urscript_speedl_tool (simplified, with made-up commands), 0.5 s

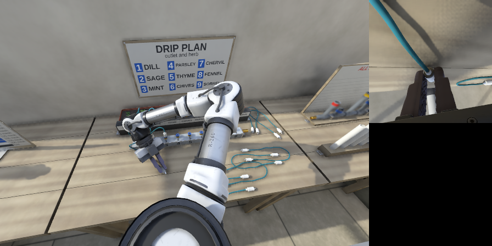R -96 551 259, 48 71 -51, 73 0 68, 12. Base. Head -9 46. Camera 574, 0 72 69, 100 0 0

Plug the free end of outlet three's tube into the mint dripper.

speedl(in_tool([-0.041, -0.003, -0.237, 0.18, 0.90, 0.30]), a=5)
rq_move(255)
set_base([0.000, 0.000, 0.000])
set_head([0.00, 0.00])
